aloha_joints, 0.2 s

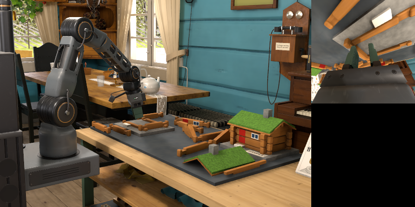R joints -14 13 117 -11 41 44, 471 79 91, 18 -8 -98, 38 92 0, 29. Torso joints 447. Base. Camera -503 -1430 487, 57 80 -19, 82 -58 0
[-0.243, 0.235, 2.044, -0.184, 0.710, 0.765, 0.31, 0.447, 0.000, 0.000, 0.000]

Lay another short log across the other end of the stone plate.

[-0.331, 0.228, 2.062, -0.189, 0.776, 1.096, 0.31, 0.447, 0.000, 0.000, 0.000]
